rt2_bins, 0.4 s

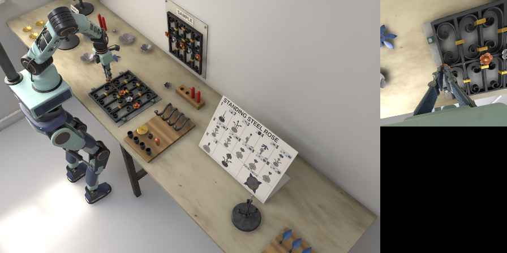R 332 -67 65, 0 1 -100, -2 -100 -1, 6. Base. Camera -312 -1414 1468, 41 44 -80, 73 -69 0

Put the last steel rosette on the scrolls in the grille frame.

0 182 165 152 128 133 118 167 128 128 128
